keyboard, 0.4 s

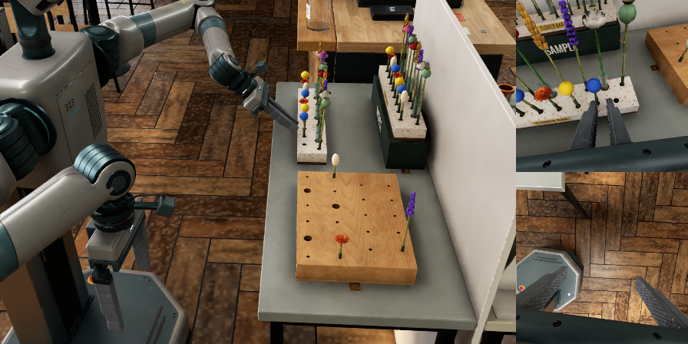R -232 739 672, 0 100 0, -17 0 -99, 128. L 92 847 1409, 74 67 -5, -7 1 -100, 17. Base. Camera 926, -1 58 81, 100 1 0

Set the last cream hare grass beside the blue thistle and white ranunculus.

L> d20 r16 s92
